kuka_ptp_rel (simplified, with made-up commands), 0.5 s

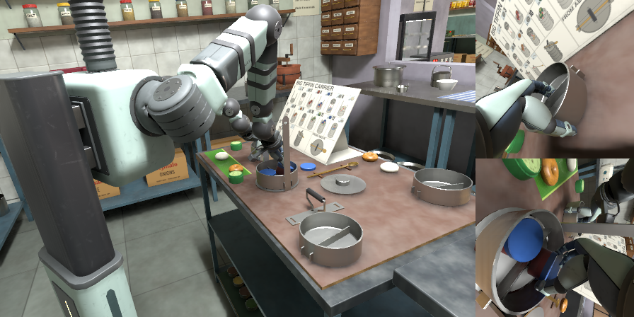R joints 123 5 15 112 12 31 -58, 531 -167 844, 30 -44 -85, 70 71 -12, 38, tips 12 5 104, 13 74 105, 6 36 62, -8 34 55. L joints 88 -2 60 54 40 24 -32, 666 7 812, 14 -1 -99, -99 0 -14, 66, tips 12 0 105, 20 -78 105, 5 -78 105, -8 -37 47. Torso joints 720. Base. Camera -303 -647 1268, 72 59 -37, 60 -79 -9

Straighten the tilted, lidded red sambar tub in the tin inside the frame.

R: GRIP(18.1)
R: SET_thumb({thumb_x 1.0, thumb_y 19.6, thumb_z -1.8})
R: SET_index({index_x 1.0, index_y -19.0, index_z -1.9})
R: SET_middle({middle_x 0.0, middle_y 0.1, middle_z -7.7})
R: SET_ring({ring_x 0.0, ring_y 0.1, ring_z -4.7})
L: GRIP(51.1)
